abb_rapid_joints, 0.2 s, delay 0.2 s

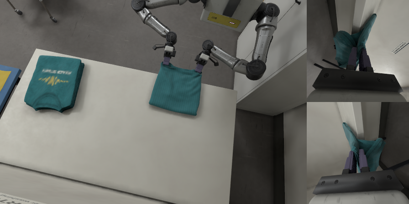R joints 40 69 -65 138 -8 -60 -8, 475 -271 27, 95 11 -30, -30 -5 -95, 11. L joints 80 8 -108 122 4 -107 23, 453 -55 27, 95 -8 -31, 31 6 95, 11. Torso joints 145. Base. Camera 1150 -167 1138, -33 -8 -94, -33 94 3
T_ROB_R: MoveAbsJ [39.9,69.3,-64.7,138.1,-8.4,-59.6,-8.3], vmax, fine, tool0;
T_ROB_R: g_MoveTo 11.3;
T_ROB_L: MoveAbsJ [80.4,7.7,-107.9,121.7,4.3,-107.5,22.8], vmax, fine, tool0;
T_ROB_L: g_MoveTo 11.0;
Set_torso [144.7];
Set_base [0.0,0.0,0.0];

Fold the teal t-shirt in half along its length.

T_ROB_R: MoveAbsJ [39.3,69.6,-64.8,138.6,-9.2,-59.7,-7.9], vmax, fine, tool0;
T_ROB_R: g_MoveTo 16.9;
T_ROB_L: MoveAbsJ [80.6,7.2,-108.5,121.9,4.5,-108.2,23.4], vmax, fine, tool0;
T_ROB_L: g_MoveTo 16.8;
Set_base [0.2,0.0,0.0];
